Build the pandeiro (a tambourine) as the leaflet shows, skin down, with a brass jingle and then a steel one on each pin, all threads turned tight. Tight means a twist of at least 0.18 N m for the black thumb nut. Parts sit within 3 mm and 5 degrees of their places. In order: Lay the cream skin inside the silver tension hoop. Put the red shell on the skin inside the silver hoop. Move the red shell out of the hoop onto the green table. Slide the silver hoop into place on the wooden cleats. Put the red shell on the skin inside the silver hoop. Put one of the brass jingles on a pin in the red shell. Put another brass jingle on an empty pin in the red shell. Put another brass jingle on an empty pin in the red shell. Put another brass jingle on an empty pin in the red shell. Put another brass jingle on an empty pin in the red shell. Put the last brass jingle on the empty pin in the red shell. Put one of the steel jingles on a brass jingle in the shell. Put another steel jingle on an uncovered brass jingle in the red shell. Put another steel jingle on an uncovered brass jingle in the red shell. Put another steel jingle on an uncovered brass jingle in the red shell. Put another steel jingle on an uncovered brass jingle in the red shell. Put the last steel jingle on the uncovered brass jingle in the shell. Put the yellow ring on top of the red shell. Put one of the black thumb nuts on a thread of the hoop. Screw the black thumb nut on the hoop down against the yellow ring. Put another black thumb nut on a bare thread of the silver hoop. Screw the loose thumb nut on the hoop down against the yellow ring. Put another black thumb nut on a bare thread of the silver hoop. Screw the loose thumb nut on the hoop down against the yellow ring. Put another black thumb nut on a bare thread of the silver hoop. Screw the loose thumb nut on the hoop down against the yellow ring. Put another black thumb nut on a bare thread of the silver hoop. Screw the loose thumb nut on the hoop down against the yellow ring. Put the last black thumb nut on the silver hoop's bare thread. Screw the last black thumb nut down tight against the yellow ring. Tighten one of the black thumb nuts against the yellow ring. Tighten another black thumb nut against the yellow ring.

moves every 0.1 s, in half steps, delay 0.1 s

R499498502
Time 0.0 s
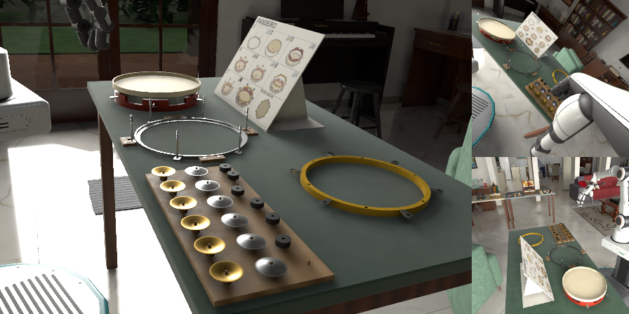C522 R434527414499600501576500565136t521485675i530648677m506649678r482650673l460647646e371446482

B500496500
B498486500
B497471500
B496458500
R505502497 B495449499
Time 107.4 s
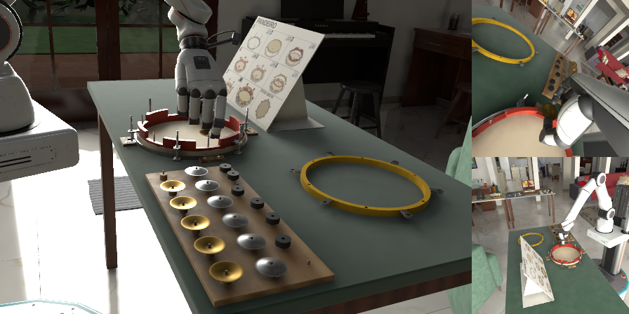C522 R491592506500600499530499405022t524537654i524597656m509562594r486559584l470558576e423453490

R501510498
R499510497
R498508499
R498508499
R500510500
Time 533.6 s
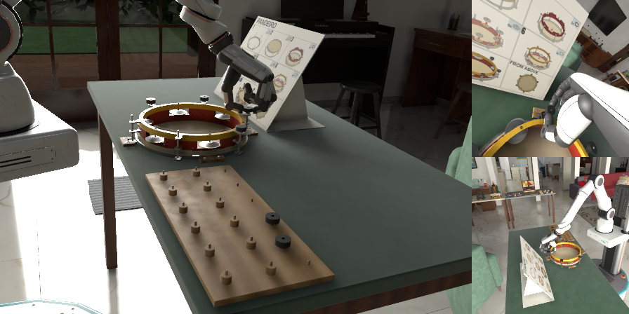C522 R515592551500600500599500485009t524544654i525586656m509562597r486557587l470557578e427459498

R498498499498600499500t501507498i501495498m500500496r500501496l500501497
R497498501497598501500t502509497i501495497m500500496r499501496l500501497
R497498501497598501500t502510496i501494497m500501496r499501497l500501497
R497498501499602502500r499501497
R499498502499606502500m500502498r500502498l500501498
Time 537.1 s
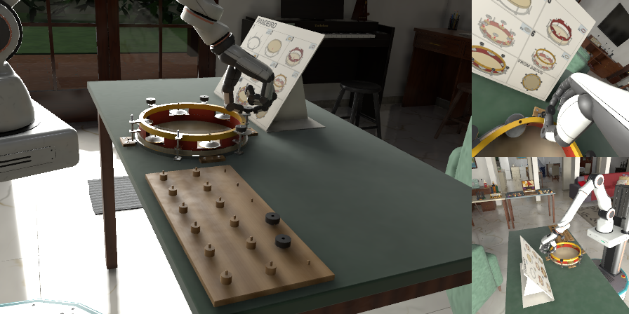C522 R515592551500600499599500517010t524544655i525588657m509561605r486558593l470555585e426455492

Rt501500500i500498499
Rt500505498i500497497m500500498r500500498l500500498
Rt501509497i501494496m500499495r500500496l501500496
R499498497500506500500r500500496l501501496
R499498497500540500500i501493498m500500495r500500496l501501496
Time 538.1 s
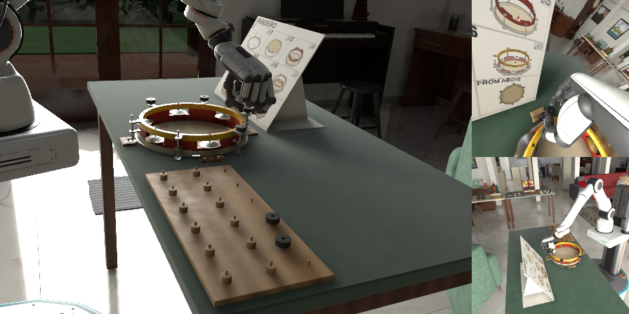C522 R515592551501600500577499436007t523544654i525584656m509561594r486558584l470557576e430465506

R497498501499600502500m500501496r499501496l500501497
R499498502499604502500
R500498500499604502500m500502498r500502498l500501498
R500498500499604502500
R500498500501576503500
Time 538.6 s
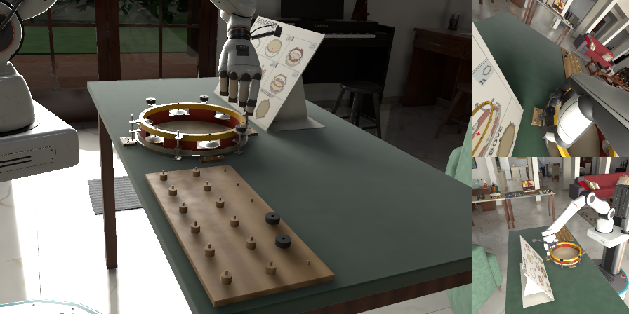C522 R514592551501600499490499400008t523544654i525585656m509563590r486560580l469559572e444487517

R502500501501534503500
R501498498
hold
hold
hold
R501498498502496501500t502506498i501495498m500501499r500501499
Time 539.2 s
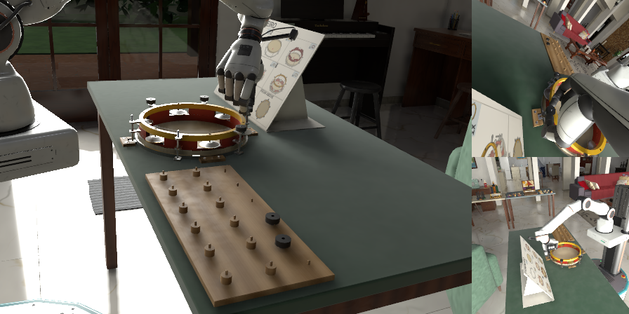C522 R514592551500600499476499403008t523545654i525585656m509563590r486560580l469559572e447492518

R501498498500490500500t500502499i500498499m500500499r500501500
R501498496500476500500t500499500i500501500m500499500r500499500
R501498496500462500500t500499500i500501500m500499501r500499500
R501498496500438500500t501498500i500502500
R499498496500416500500t501498500i500502500
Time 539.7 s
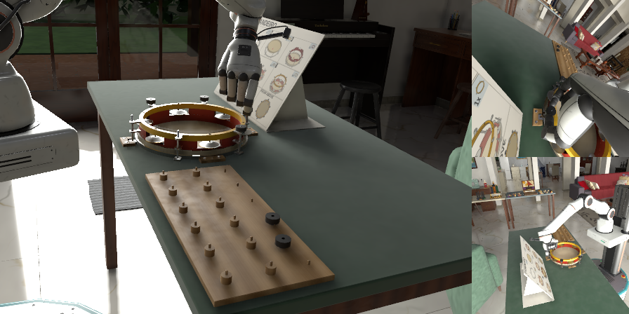C522 R515592551500600499507499400011t523543654i525588657m509563590r486560580l469559572e442484517

R497496495500408500500t500497500i500503500
R499496496501408498500
R501496496501408498500t500499500m500500502r500500502l500499502
R501496496501408498500t500501500i499501500m500499508r500499505
R499496497501408498500t501501500m500500508l501498507
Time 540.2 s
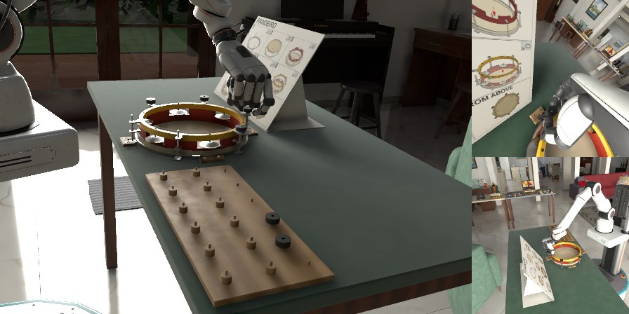C522 R515592551500600499582500443015t523540654i525591657m509562593r486559582l469558574e430464505

R499498497503408499500m500500508l501499505
R501498498503406499500m500500505r500499503l500499504
R501498496503412499500m500500503l500500504
R499496497503446499500m500500503r499499503l500500502
Rm500500503r499500503l501500502
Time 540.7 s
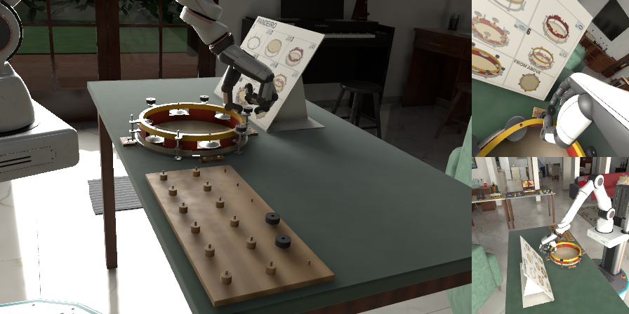C522 R515592551500600499599500516015t524541654i524592657m509562602r486558587l469557581e426456492

R501496498m500500503r500500503l501500502
Rm500500503r500500503
R501498498500500500500r500500503l500500502
Rr500500503l500499502
Rt501505500i501495500r500500503l501499502
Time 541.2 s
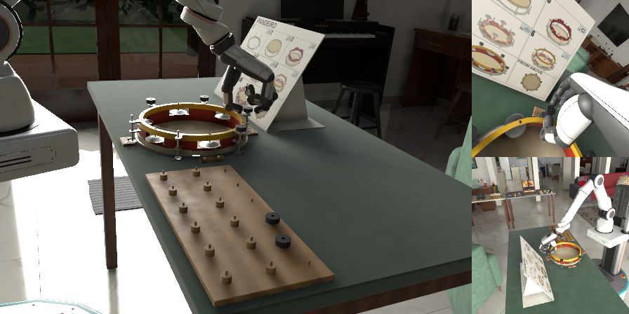C522 R515592551500600499599500517014t524541654i524592657m509562605r486557592l469556584e426456492

hold
Ri501495500
Rt500498500i500498500
Rt500501499i500497498m500500499r500500499l500500499
Rt501505498i501494497m500500495r500500496l500500496
Rt501509497i501492496l501500496
Rm500500495r500500496l501501496
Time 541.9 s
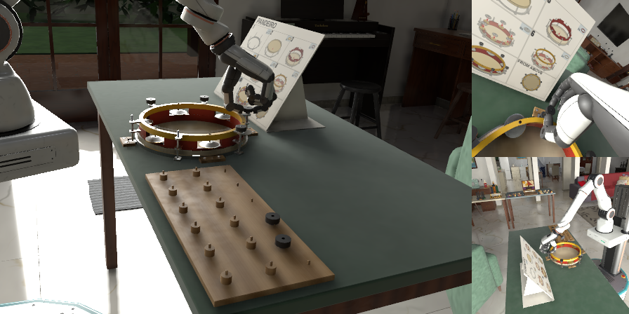C522 R516592551500600499599500517009t525544654i525586656m509562602r486557591l470556583e426456492

R499498497500522500500t501509497i502491497m500500495r500500496l501501496
R499498497500560500500r500500496
R496498499500586500500i501492497m500500496r500501496l501501497
R496498501500596500500m500500496r500501496l500501497
R497498501498600499500
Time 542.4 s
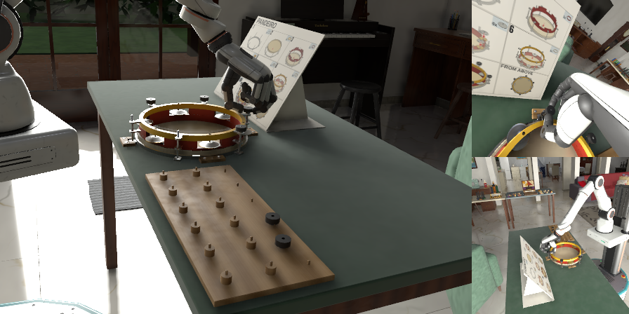C522 R515592550500600500595500470008t524544654i525585657m509562596r486558585l470557577e428460501

R497498501497602501500m500500496r499501496l500501497
R497498501499600502500
R497498501499602502500t502510496m500501497r499501497l500501497
R499498502499604502500m500502498r500502498l500501498
R499498502499606502500
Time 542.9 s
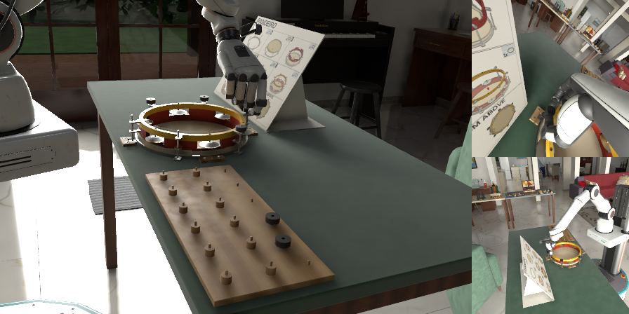C522 R514592551501600500529499404009t524544654i525586657m509563590r486559580l469559573e439479515

R500498500499592504500
R502498501501554503500
R503498499501518503500
R501498498
hold
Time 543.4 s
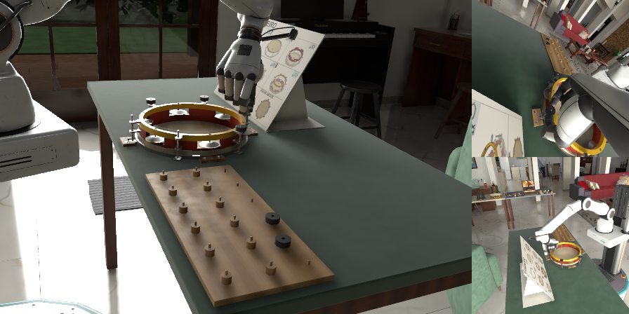C522 R514592552500600499475499403009t524545654i525586657m509564589r486560579l469559572e448492518

Rt501506498i501494497
R501498498500494500500t500502499i500498499
R501498496500488500500t500499500i500501500
R501498496500476500500t500498500i500501500
R499498496502458501500t500498500i500502500
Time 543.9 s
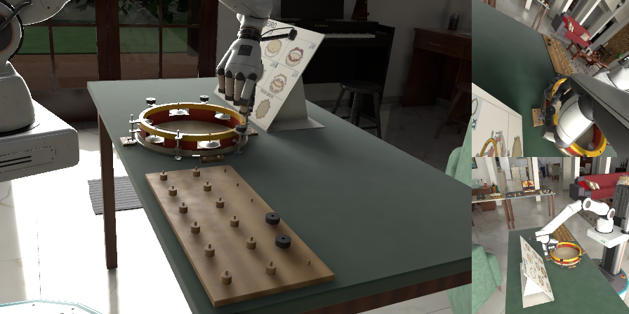C522 R514592551500600499482499402011t524544654i525587657m509564589r486560579l469559572e446490518

R499498496501434498500t500498500i500502500
R499496496501416498500t500497500i500503500
R499496497500408500500t500497500
R499496497500408500500t500498500
R499496496501406498500t500501500i499502500m500499505r500499502l501498503
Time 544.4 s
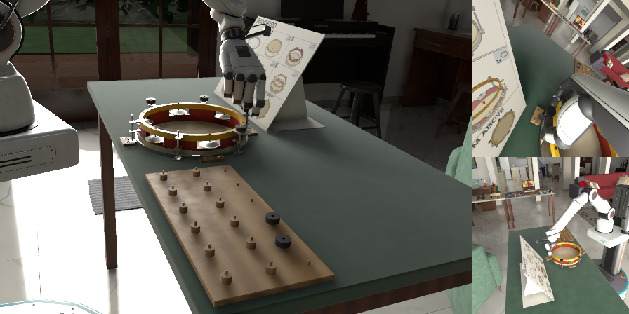C522 R515592551499600499551500414016t524540654i525591657m509564589r486560579l469559572e434471511

R501496496501406498500m500499508r500499505l500498505
R501496496501406498500m500499508r500496507l501497508
R501498496503408499500m500500508r500498509l501498507
R501498498503406499500i500499499m500499507l500500504
R501496498503416499500r500501505l500500502
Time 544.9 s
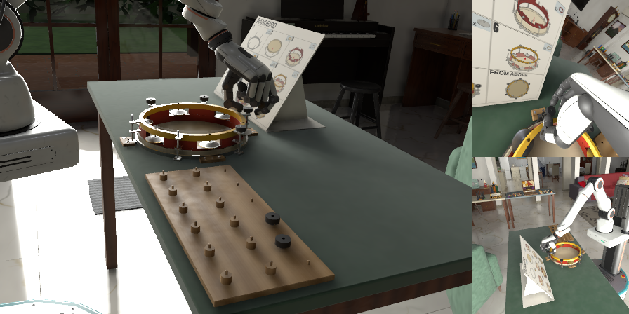C522 R515592551499600499599500485015t524541654i524592657m509562600r486557589l469556581e427457496

R499496497503450499500r500500503l501500502
Rm500500502r500500503l501500502
Rl501500502
Rl500499502
Rt500503500i500497500
